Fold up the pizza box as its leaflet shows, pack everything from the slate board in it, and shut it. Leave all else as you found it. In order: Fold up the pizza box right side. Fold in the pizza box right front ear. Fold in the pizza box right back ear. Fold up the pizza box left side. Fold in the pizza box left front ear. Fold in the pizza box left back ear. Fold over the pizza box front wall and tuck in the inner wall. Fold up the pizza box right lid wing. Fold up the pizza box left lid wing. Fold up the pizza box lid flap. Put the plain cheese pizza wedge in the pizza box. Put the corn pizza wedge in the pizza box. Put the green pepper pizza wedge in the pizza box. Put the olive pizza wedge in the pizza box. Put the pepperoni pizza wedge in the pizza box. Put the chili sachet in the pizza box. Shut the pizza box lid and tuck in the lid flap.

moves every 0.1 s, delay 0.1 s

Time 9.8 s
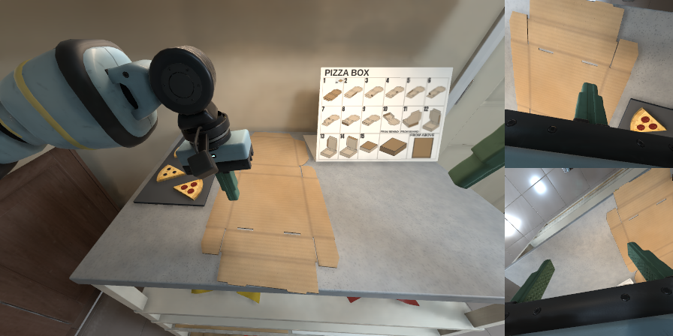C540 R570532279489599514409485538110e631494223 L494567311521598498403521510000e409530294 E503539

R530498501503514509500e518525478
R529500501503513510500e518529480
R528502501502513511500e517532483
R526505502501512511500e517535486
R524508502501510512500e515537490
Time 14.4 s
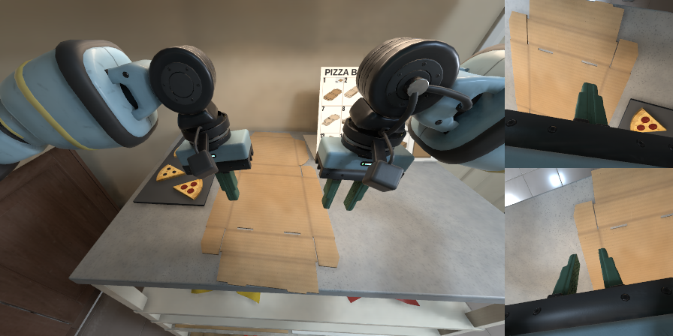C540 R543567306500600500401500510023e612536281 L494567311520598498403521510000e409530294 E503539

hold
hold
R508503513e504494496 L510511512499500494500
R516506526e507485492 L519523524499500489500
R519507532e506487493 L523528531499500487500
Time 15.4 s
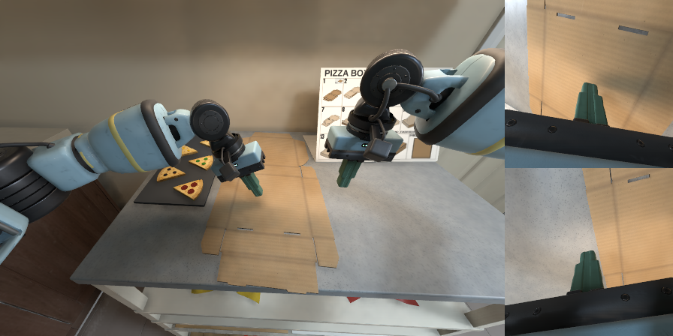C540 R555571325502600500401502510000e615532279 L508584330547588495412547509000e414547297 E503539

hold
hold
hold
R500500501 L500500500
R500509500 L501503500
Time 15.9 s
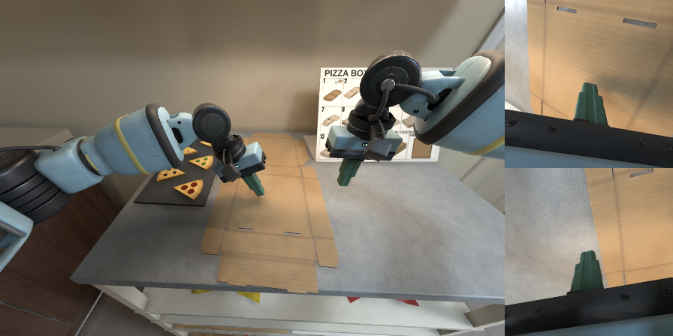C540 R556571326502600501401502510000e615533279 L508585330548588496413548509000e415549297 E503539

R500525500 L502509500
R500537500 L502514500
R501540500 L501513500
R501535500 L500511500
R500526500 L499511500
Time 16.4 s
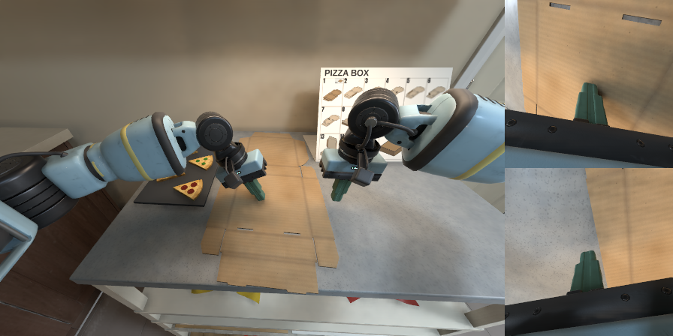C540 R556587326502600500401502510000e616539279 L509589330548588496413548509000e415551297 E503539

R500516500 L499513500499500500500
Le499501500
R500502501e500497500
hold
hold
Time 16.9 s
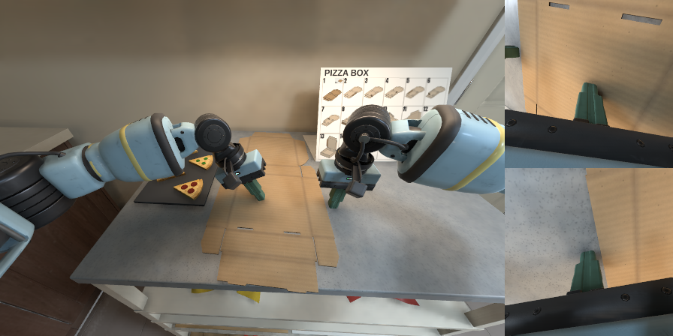C539 R556592326502600501401502510000e617542280 L509590331550587496414550509000e414551297 E503539

hold
R500504501
R500506501
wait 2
R496506501
R493505502
R489504502499500500500
R487503502
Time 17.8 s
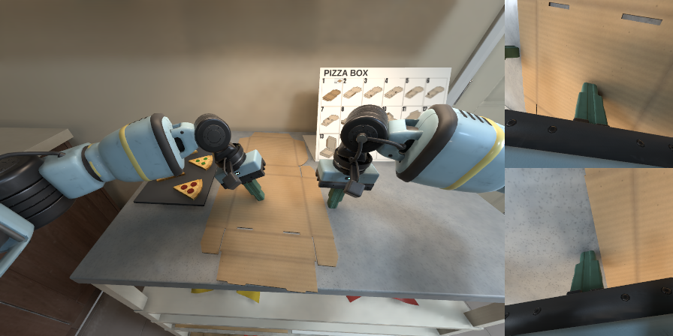C539 R555592326503600500401503510000e616542280 L509590331549587496414550509000e414551297 E503539

hold
hold
R495500502
R494497502
R493493502
R492489502
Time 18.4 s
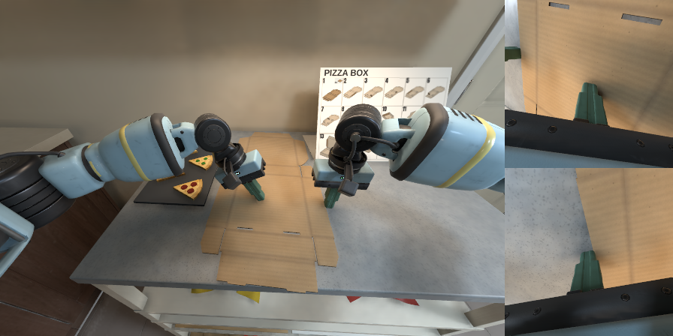C539 R553591326503600500401503510000e614542281 L509590331549587496414550509000e414551297 E503539

R490486502
R488485502
R484485502501500504500
R481486503501500506500
R478490503501499509500
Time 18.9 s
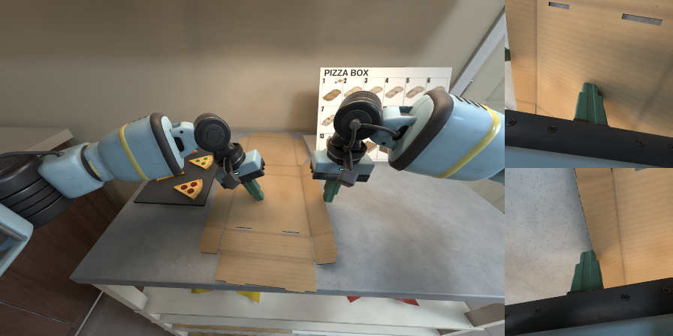C539 R551585326503600500401503511000e612539283 L508590331549587496413549509000e414551297 E503539

R476494503501499511500
R476501503501499512500
R476507503501499512500
R478509503501500511500
R480511503501500511500
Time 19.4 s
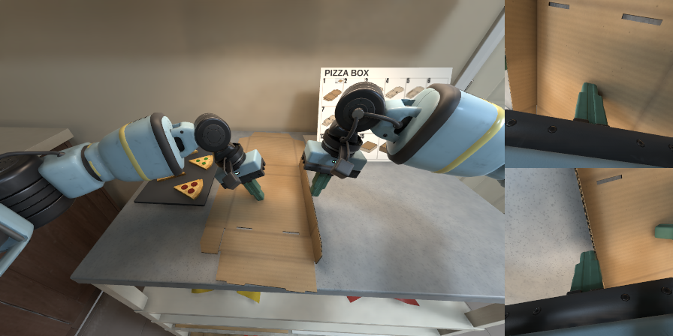C539 R541582327486599502401486510000e611541283 L508590331549587496413549509000e414551297 E503539

R482514503
R484516503500500503500
R487517502e494504504
R490518502
R492519502
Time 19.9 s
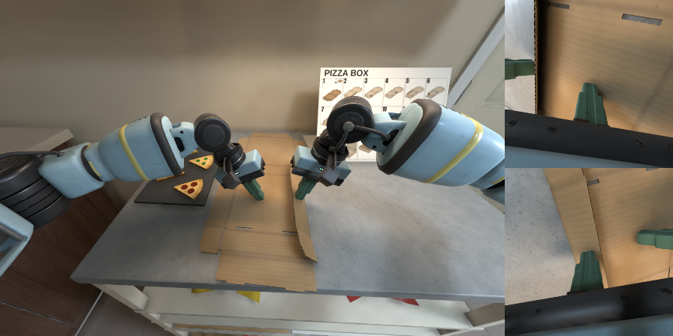C539 R533586328476597504403476510000e610544285 L508590331549587496413549509000e414551297 E503539

R493520502
hold
hold
hold
L502512499
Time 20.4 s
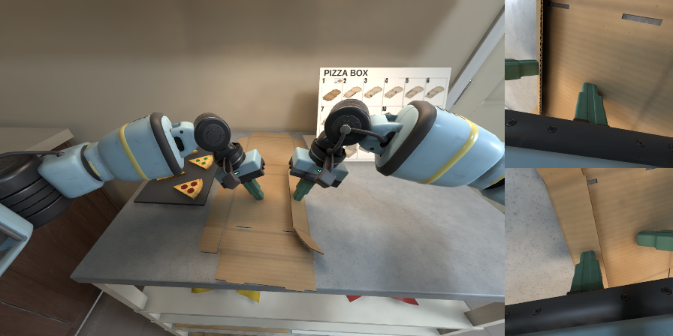C539 R532587329476597504404476510000e609545285 L508589331549587496413549509000e414551298 E503539

hold
hold
hold
hold
hold
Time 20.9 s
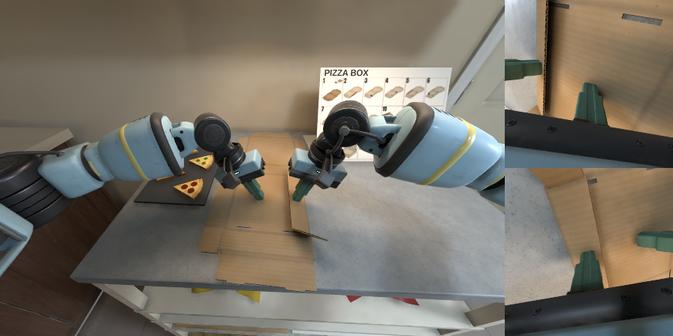C539 R532588329476597504404476510000e609545285 L508589331549587496413549509000e414551298 E503539

hold
R502501501
R507490500
R515484499
R521483497
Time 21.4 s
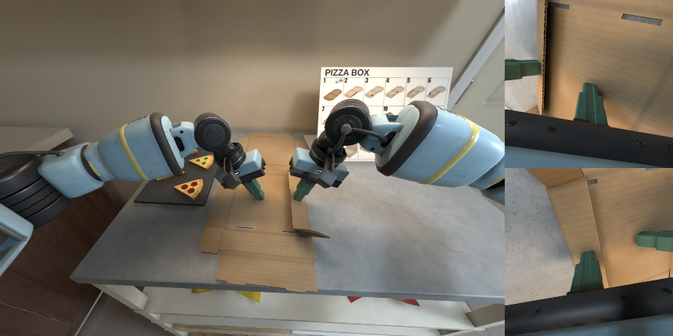C539 R533586328476597503403476510000e610544284 L509589331549587496414550509000e414550297 E503539

R526488491
R527495482
R522502471
R513507463
R504510458e521501480
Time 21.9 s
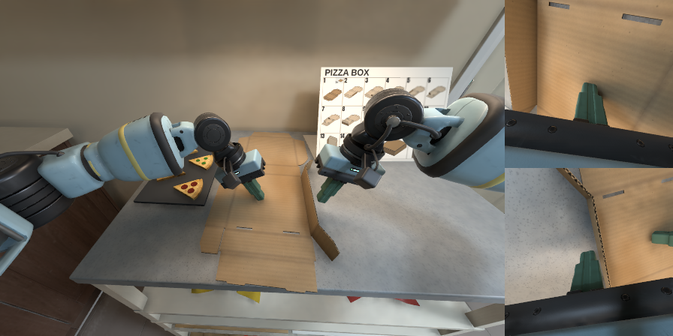C539 R545581320476597503403476510000e621543276 L508589331549587496414549509000e414550297 E503539

R498511456499500501500
R495511455
R493511457
R486508465
R477506476
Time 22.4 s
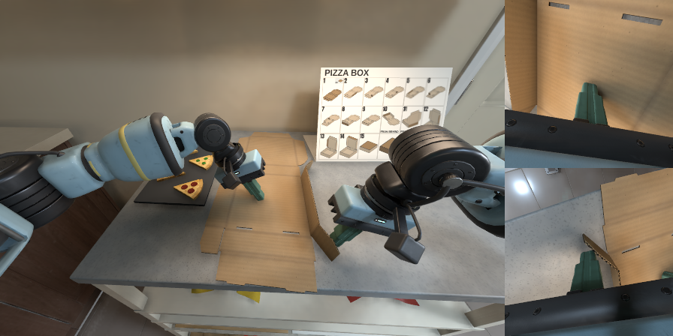C539 R545587296475597504404475510000e630545267 L508590331549587496413549509000e414551297 E503539

R472503494499500499500
R471501510499500496500e469493530
R475500525499500492500e463489532
R481500533499500490500e461489529
R490500533498500488500
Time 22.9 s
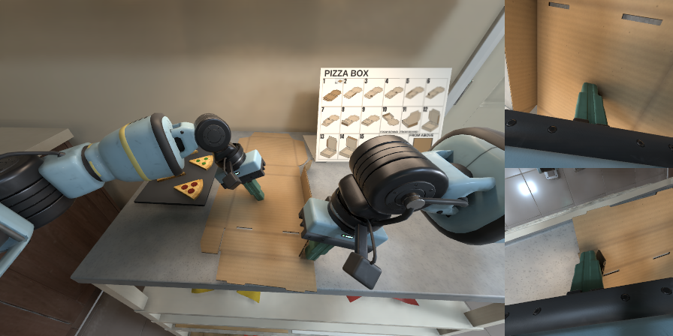C539 R531588294481598503402481510000e617543280 L509590331549587496414549509000e414551297 E503539

R497499528498500487500
R502499524499500490500
R505499520500500494500
R503495508
R498490496
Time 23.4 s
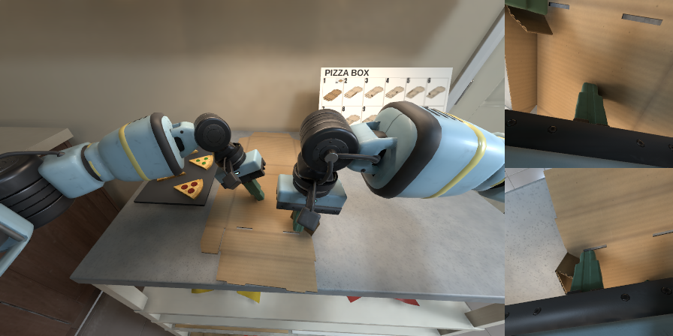C539 R529587308500600500401500511000e603539288 L509590331549587496414549509000e414551297 E503539

R497479489
R500471490
R507476508500500502500
R514488528500500504500
R519496540500500505500e512503494
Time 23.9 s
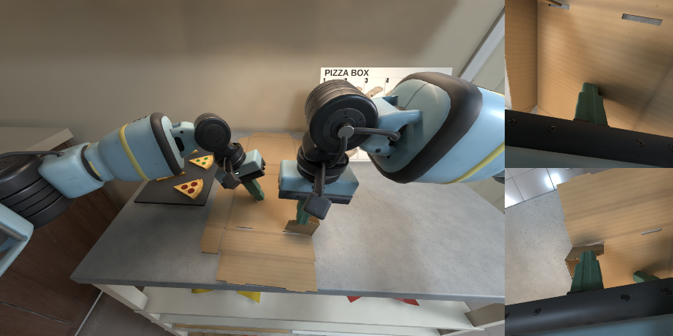C539 R529576306499600501401499510000e604534287 L509590331549587496414549509000e414551297 E503539

R520499544501500506500e510504495
R520500545501500506500e508504496
R520501544501500506500
R520501545501500506500
R520501545501500506500
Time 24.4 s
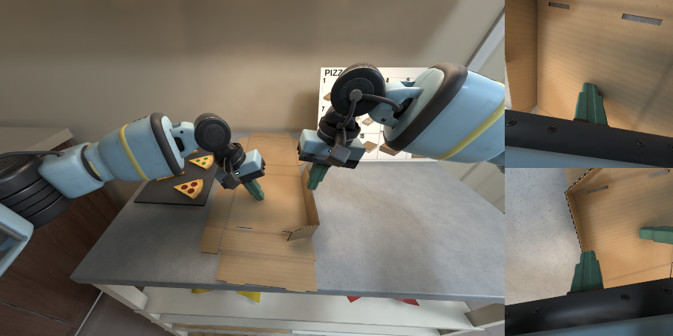C539 R539575328488599501401488510000e608536285 L509590331549587496414549509000e414551297 E503539

R519500545502500506500
R519500545502500506500
R520500545501500506500
R519500542501500505500
R512501527
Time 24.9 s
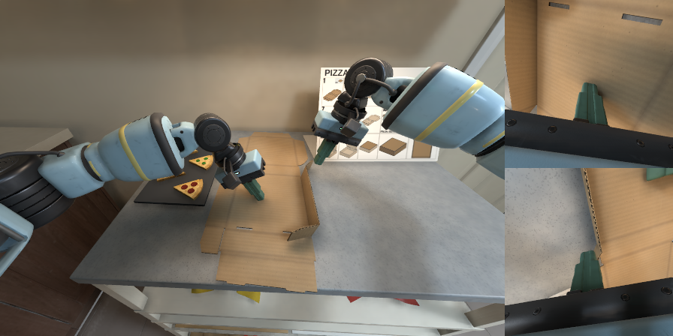C539 R550574352477597502403477510000e603539288 L509590331549587496414549509000e414551297 E503539

hold
hold
hold
hold
hold
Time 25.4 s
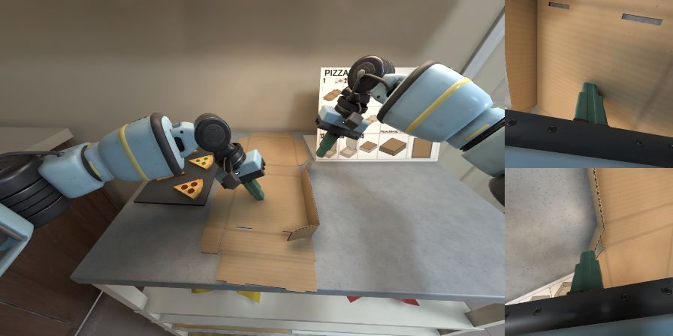C539 R553575358475597503404475510000e600539289 L509590331549587496414549509000e414551297 E503539

R500501502
hold
R500501502
hold
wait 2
R499514502
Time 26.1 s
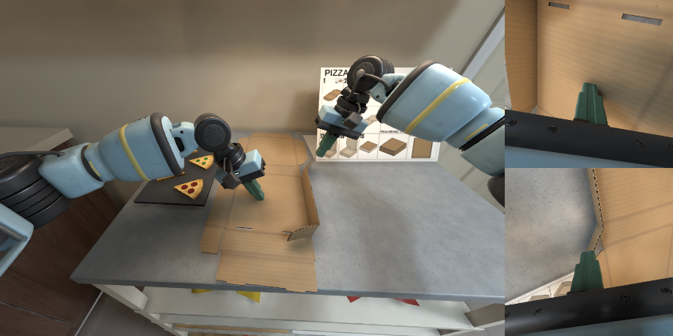C539 R553575358475597503404475510000e599538289 L509590331549587496414549509000e414551297 E503539

R497526502
R497532503
R496528505
R489524515500501500500
R481524524
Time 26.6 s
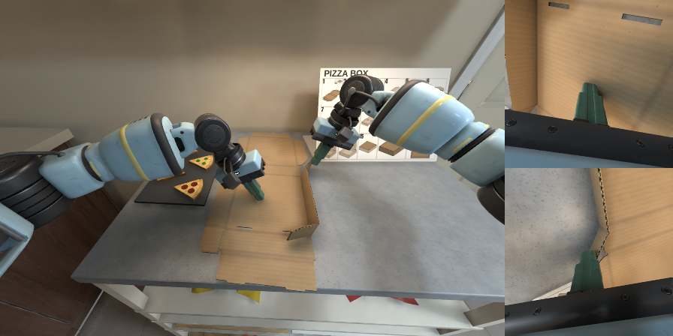C539 R551583360474596504404474509000e599543291 L508590332549587497413549509000e414551298 E503539

R471514516499500498500
R468500499500500496500
R471498484500500492500
R475499476499500489500
R483499475498500488500
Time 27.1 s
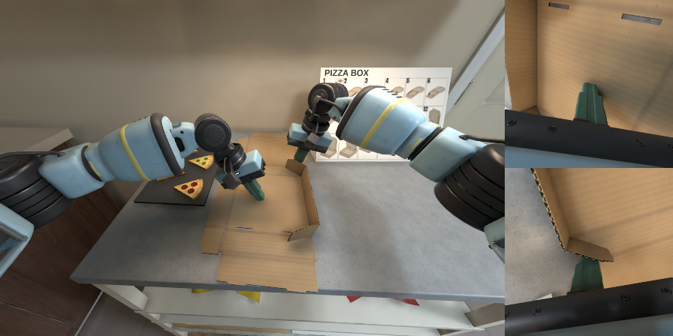C539 R536588360483599503402483510000e587544294 L509590331549587496414550509000e414551297 E503539

R491499477498500487500
R498500478498499490500e501489499
R503500478499500494500e512492496
R508500480
R509502482499500499500
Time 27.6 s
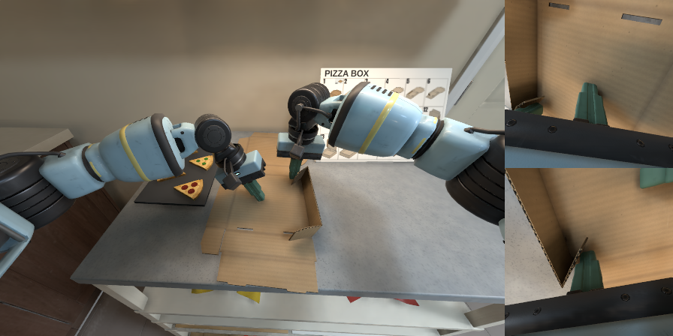C539 R534587347500600501401500511000e588539293 L509590331550587496414550509000e414550297 E503539

R506500486
R503501489
R501501493
R500500495
R495497488
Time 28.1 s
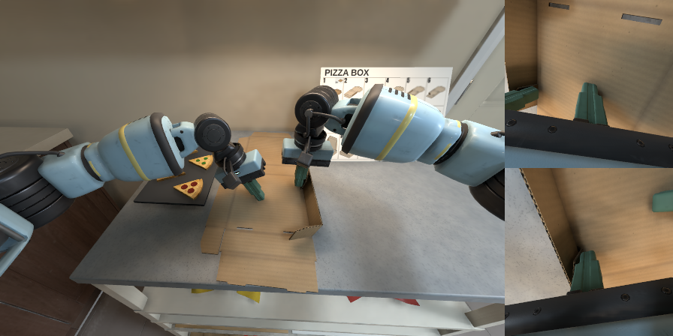C539 R536587341501600501401501510000e595539291 L509589331549587496414550509000e414551297 E503539

R490494480
R492495485
R497499495
hold
hold
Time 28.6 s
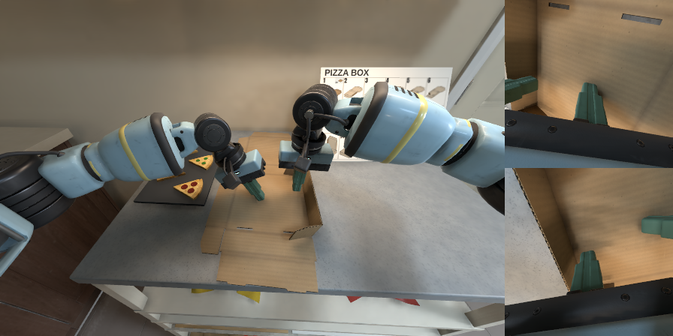C539 R533585334501600501401500510000e596538291 L509589331549587496414550509000e414551297 E503539

hold
hold
hold
hold
hold
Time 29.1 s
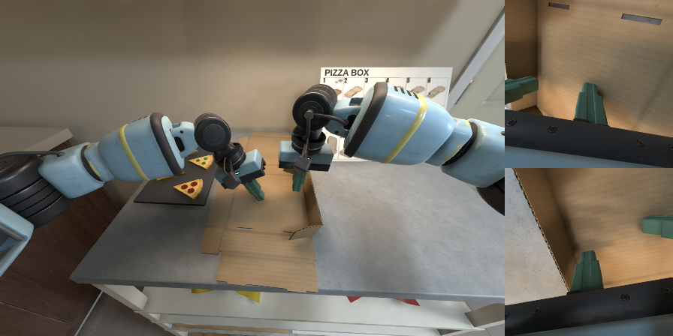C539 R533585334501600501401500510000e596538291 L509589331549587496414550509000e414551297 E503539

L501502500
R499501501500500501500 L499492500500500503500
R494500498500500507500 L486483502501500508500
R489500495501500514500 L471477504502500514500
R488500494502500517500 L463479504502500517500
R487500494502500517500 L461484504501500518500
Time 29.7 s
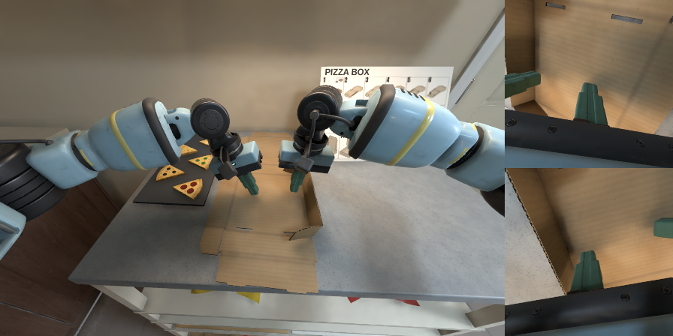C540 R530585333490600501401490510000e599540289 L503583331539592497408539510000e414544297 E503539

R487499495502500517500 L459488505501500518500e495476496
R487499495501500517500 L457491506502500518500
R487499494501500517500 L457492505502500518500
R488499494502500516500 L460494504502500516500
R493499497501500510500 L474496503501500510500
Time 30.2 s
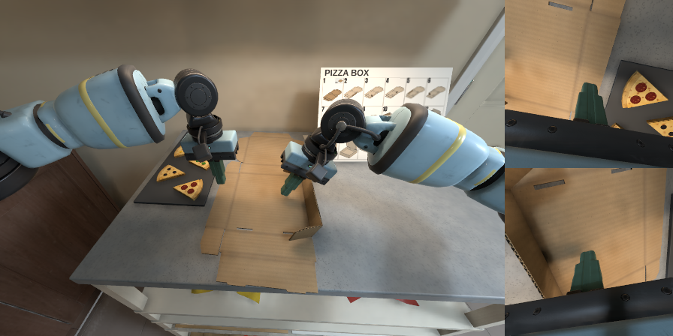C540 R523585330460592504409460510000e608549285 L481577333508600499401508510000e411534295 E503539

R497500499 L491499501500500504500
hold
hold
hold
R500500500
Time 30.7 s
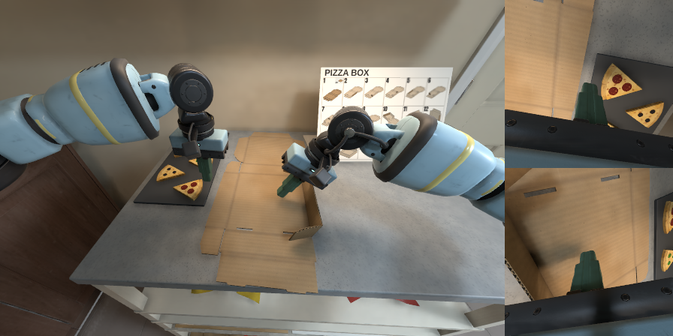C540 R521585329452588505413452509000e610551284 L474576334498600500401498510000e410532294 E503539

R500499499
hold
L500500500
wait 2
R498511500
R497520501
R501516500 L502500500
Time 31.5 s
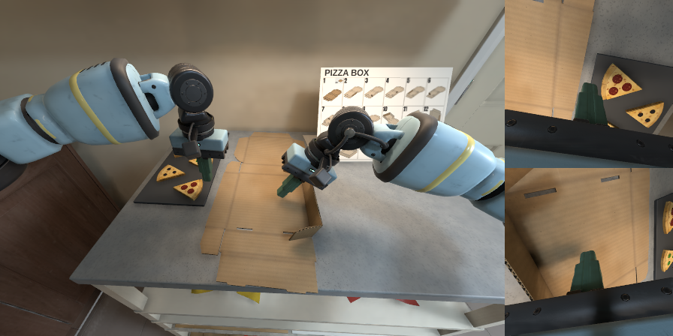C540 R521586329452588505413452509000e610552284 L474576334498600500401498510000e410532294 E503539

R507506500 L505500500
R510501499 L506500499
R510501499500500500500 L505500499500499500500
R506501499 L503500500
R503501500
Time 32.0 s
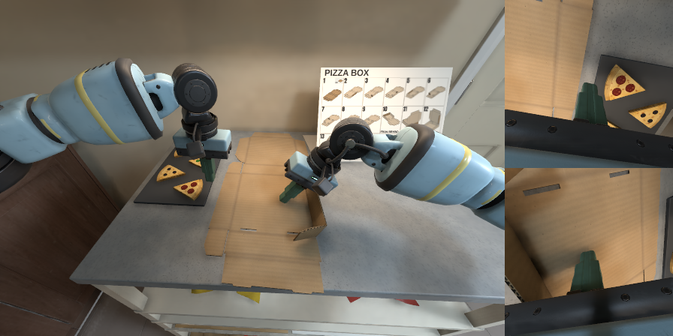C540 R524590329452587505413451509000e612554282 L476576334498600500400498510000e411532295 E503539

hold
hold
R500504500 L499521499
R500506500500499500500 L498540499500499500500e495517501
R500508500e500501500 L498542499e496516501
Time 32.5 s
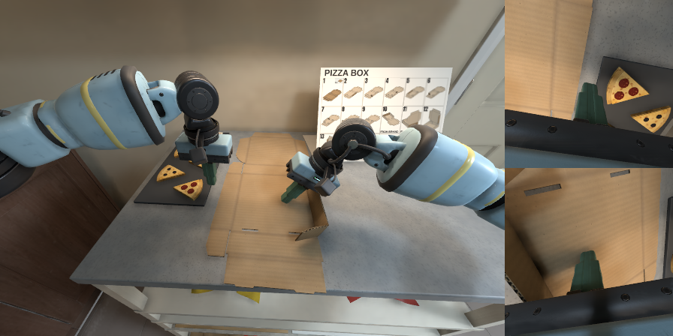C539 R524590329452587505413451508000e613554282 L476582333498600500400498509000e411533295 E503539

R500510499500499499500 L499529500500499500500
R500510500 L500515500
R500510500499499499500
hold
hold
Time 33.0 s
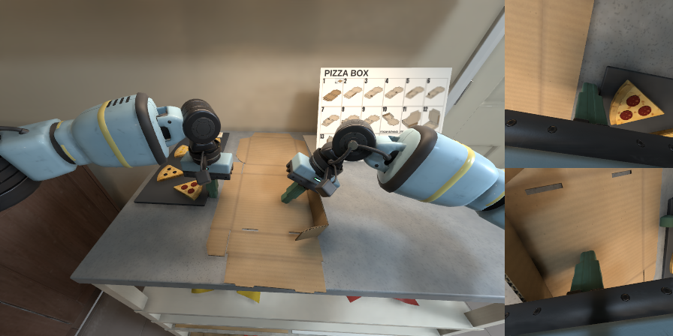C539 R525591329451587505413451507000e613554282 L476591334499600501400499508000e410539296 E503539

L503505500
R500511500 L507504500
R499512500 L510503500
R499512500 L512503500
L509503500
hold
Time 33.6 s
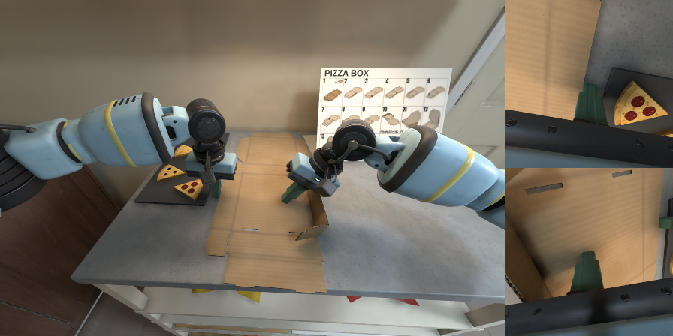C539 R525591329451587505413451507000e613554282 L478591333498600500400498508000e412538296 E503539

hold
L506500500
L506497500
L507493500
L508489500
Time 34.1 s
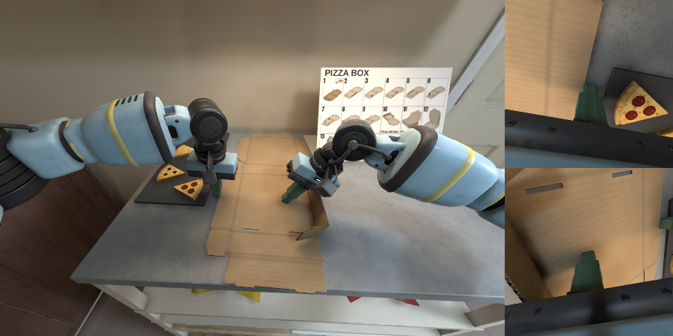C539 R525591329451587505413451507000e613554282 L478590333497600500400497508000e413538296 E503539

L511486500
L513485500
L516485499500501496500
L519486499500501494500
L522490498499500491500
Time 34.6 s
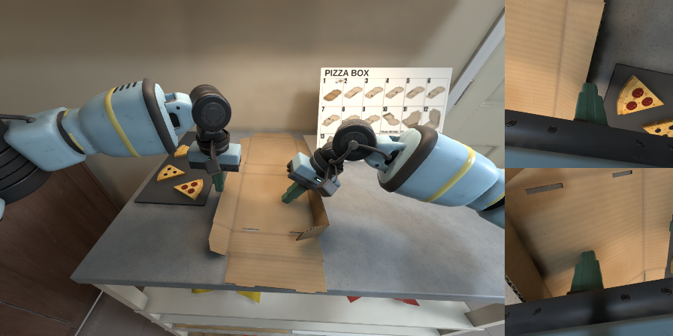C539 R525591329452587505413451507000e614554282 L481583333498600500400498508000e415536297 E503539

L525495498499501489500
L526502498499501488500
L525508498498501488500e500508501
L522513498498501489500e499512501
R499512499 L519511499499500490500e499513501
